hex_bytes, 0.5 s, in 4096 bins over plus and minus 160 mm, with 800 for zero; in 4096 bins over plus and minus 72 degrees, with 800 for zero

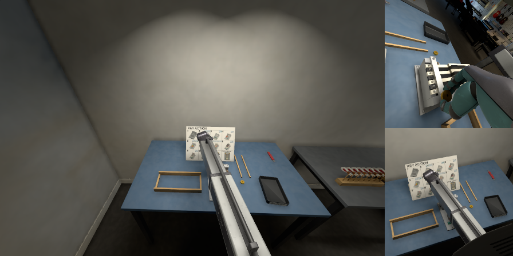R 146 759 651, -5 100 5, 65 7 -76, 20, tips 15 28 122, 24 62 123, 6 63 123, -8 31 76, -18 32 68. Base. Camera 872, 0 56 83, 100 0 0

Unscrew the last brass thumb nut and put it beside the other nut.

8058008048087D55A4F5D7FB7EB8088028078037FD8027FD7FD7EF7BF80A7ED7AD800800800
